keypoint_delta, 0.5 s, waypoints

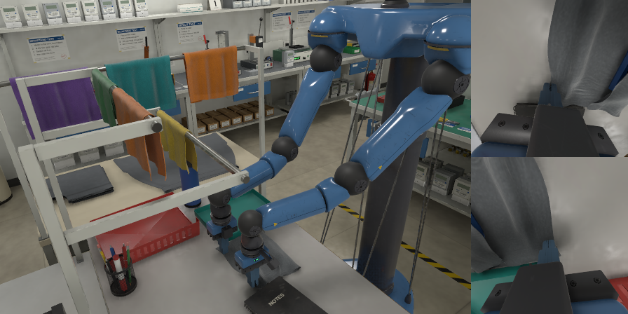R -83 821 929, 0 100 0, -86 0 -51, 0. L 12 821 777, -1 100 0, 86 0 51, 2. Base. Camera 834, -2 45 89, 100 5 0

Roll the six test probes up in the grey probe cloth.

R496496498514499509494501499 L500502501504500500496500496 B500500500
